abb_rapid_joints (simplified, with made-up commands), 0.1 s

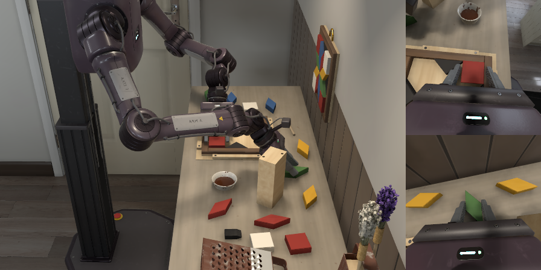R joints 31 45 -49 89 -23 -47 -98, 633 -260 25, 67 -8 -74, -12 -99 0, 37. L joints 31 19 -55 95 -61 -26 -142, 392 -120 37, 1 -66 -75, -100 -2 1, 61. Torso joints 810. Base. Camera 432 -1502 939, -5 84 -54, 100 5 -2
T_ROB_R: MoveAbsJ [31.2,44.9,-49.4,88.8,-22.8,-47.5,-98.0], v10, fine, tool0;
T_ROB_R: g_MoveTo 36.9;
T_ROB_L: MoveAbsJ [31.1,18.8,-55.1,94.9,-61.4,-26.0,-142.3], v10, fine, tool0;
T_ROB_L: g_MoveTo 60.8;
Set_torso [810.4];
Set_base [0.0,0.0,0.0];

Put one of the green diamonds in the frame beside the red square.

T_ROB_R: MoveAbsJ [31.2,45.0,-49.2,88.9,-23.1,-47.5,-97.8], v10, fine, tool0;
T_ROB_R: g_MoveTo 1.5;
T_ROB_L: MoveAbsJ [31.1,18.9,-55.1,95.1,-61.5,-26.0,-142.2], v10, fine, tool0;
T_ROB_L: g_MoveTo 67.8;
Set_base [-0.1,-0.2,0.0];
